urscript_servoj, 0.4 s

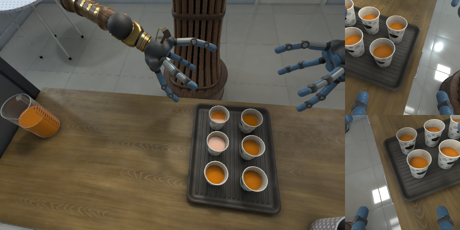R joints 46 84 -91 104 112 -33 110, 747 31 213, 24 84 -48, 49 -53 -69, 195, tips 0 -110 179, 109 0 179, 0 110 179, -110 0 179. L joints -2 110 122 85 -82 -114 -4, 745 357 213, 24 -85 -48, -49 -53 69, 195, tips 0 110 179, 110 0 179, 0 -110 179, -110 0 179. Torso joints 303. Camera 1185 64 717, -47 -14 -87, -14 99 -8
servoj([0.8076, 1.4675, -1.5889, 1.8104, 1.9480, -0.5792, 1.9155]) # right
rq_move(0) # right
set_thumb([0.000, -0.110, 0.179]) # right
set_index([0.109, 0.000, 0.179]) # right
set_middle([0.000, 0.110, 0.179]) # right
set_ring([-0.110, 0.000, 0.179]) # right
servoj([-0.0412, 1.9172, 2.1377, 1.4786, -1.4260, -1.9852, -0.0738]) # left
rq_move(0) # left
set_thumb([0.000, 0.110, 0.179]) # left
set_index([0.110, 0.000, 0.179]) # left
set_middle([0.000, -0.110, 0.179]) # left
set_ring([-0.110, 0.000, 0.179]) # left
set_torso([0.303])

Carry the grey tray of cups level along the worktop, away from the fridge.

halt
